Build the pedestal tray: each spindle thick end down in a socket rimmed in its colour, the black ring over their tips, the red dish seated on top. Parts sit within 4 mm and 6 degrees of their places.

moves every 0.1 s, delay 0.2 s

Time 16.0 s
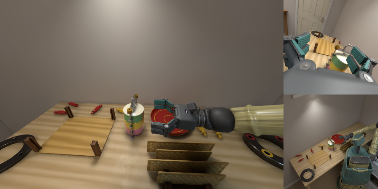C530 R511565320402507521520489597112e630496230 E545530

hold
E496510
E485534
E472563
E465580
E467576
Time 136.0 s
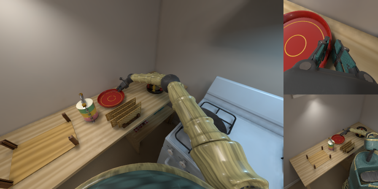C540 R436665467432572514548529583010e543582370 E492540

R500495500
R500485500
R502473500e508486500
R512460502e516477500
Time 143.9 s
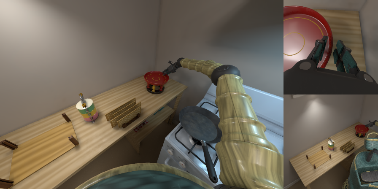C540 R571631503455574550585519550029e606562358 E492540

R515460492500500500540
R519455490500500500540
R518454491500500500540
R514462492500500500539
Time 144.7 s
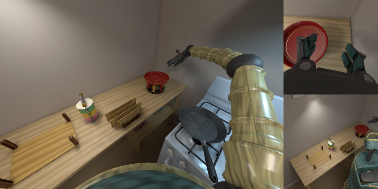C540 R582602498454574550585519550084e614547351 E492540

R500500499
hold
R498499499
hold
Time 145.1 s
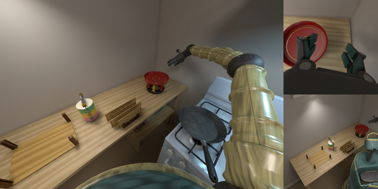C540 R582603498454574550585519550084e614547350 E492540

hold
hold
R500499500
hold
hold
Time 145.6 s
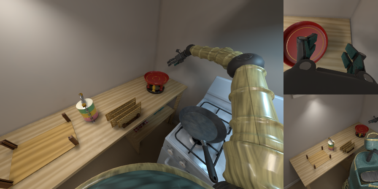C540 R582603498454574550585519550084e614547350 E492540

hold
hold
hold
hold
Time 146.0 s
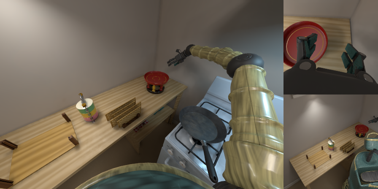C540 R582603498454574550585519550084e614547350 E492540

hold
hold
hold
hold
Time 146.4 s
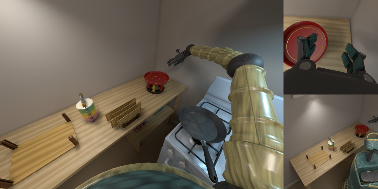C540 R582603498454574550585519550084e614547350 E492540

done
